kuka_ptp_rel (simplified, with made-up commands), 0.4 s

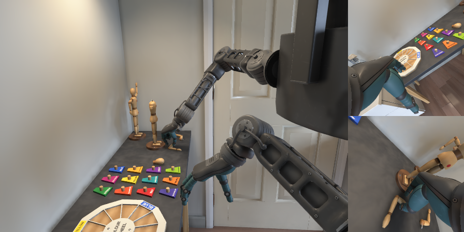R joints 45 100 -89 114 23 -54 92, 326 -626 30, -16 -23 -96, 74 -67 4, 13, tips 15 27 125, 15 66 126, 6 43 75, -10 40 66. L joints 40 32 -66 131 23 -87 53, 389 0 136, 0 -2 -100, -90 43 -1, 96, tips 15 12 123, 21 -106 124, 4 -106 125, -13 -107 122. Torso joints 448. Camera 607 481 524, -26 -92 -28, -96 28 -5

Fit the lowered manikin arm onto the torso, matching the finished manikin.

R: PTP_REL {A1 -1.09, A2 -1.71, A3 -1.34, A4 -1.88, A5 -2.28, A6 0.99, A7 2.56}
R: GRIP(12.6)
L: PTP_REL {A1 -0.05, A2 0.09, A3 -0.01, A4 0.11, A5 0.00, A6 -0.02, A7 0.02}
